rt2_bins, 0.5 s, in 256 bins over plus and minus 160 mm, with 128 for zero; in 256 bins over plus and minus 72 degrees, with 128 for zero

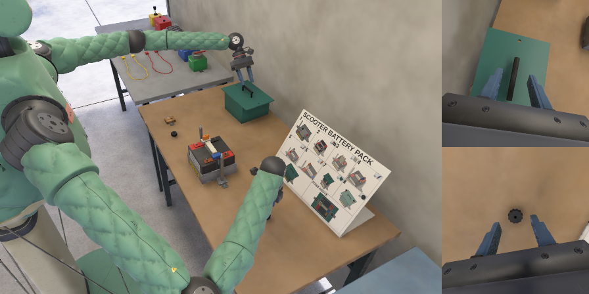R 704 -390 58, 0 0 -100, 90 43 0, 54. L 990 271 182, 4 -58 -81, -100 -8 0, 46. Base. Camera 223 -990 1018, 33 68 -66, 90 -44 -1

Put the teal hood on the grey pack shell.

0 128 128 128 128 128 128 130 129 121 105 128 128 128 149 128 128 128
